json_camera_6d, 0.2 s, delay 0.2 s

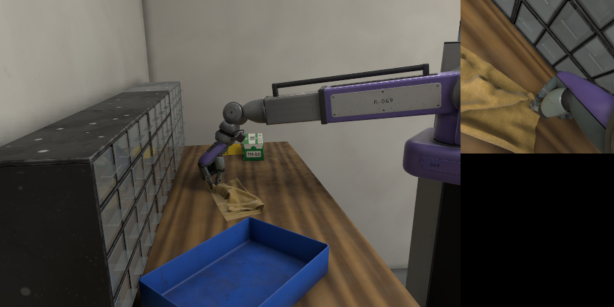R -45 96 1127, 20 93 31, -96 25 -13, 0, tips 18 48 122, 16 61 122, 6 37 78, -8 29 66, -17 31 57. Camera 423, -3 -96 -28
{"arm": {"position": [-0.045, 0.096, 1.127], "rotation": [0.203, 0.267, -0.942, -0.958, 0.254, -0.134], "gripper": 0.000, "thumb": [0.018, 0.048, 0.122], "index": [0.016, 0.061, 0.122], "middle": [0.006, 0.037, 0.078], "ring": [-0.008, 0.029, 0.066], "little": [-0.017, 0.031, 0.057]}}

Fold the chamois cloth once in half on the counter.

{"arm": {"position": [-0.045, 0.096, 1.127], "rotation": [0.203, 0.267, -0.942, -0.958, 0.254, -0.135], "gripper": 0.011, "thumb": [0.014, 0.027, 0.122], "index": [0.015, 0.068, 0.123], "middle": [0.006, 0.036, 0.087], "ring": [-0.008, 0.031, 0.076], "little": [-0.018, 0.032, 0.066]}}
